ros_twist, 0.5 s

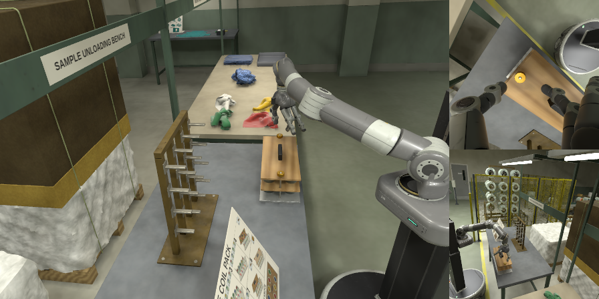R 235 -665 213, 0 0 -100, -22 98 0, 69, tips 0 -47 176, 30 123 159, 0 46 178, -30 124 157. Base. Camera 895 624 902, -23 -84 -50, -95 29 -5

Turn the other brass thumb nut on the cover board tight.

twist: {linear: {x: -0.011, y: 0.033, z: 0.143}, angular: {x: 0.00, y: 0.00, z: 0.00}}
gripper: {position: 0.071}
thumb: {thumb_x: 0.000, thumb_y: 0.000, thumb_z: 0.000}
index: {index_x: 0.000, index_y: 0.000, index_z: 0.000}
middle: {middle_x: 0.000, middle_y: 0.000, middle_z: 0.000}
ring: {ring_x: 0.000, ring_y: 0.000, ring_z: 0.000}
cmd_vel: {linear: {x: 0.000, y: 0.000}, angular: {z: 0.000}}
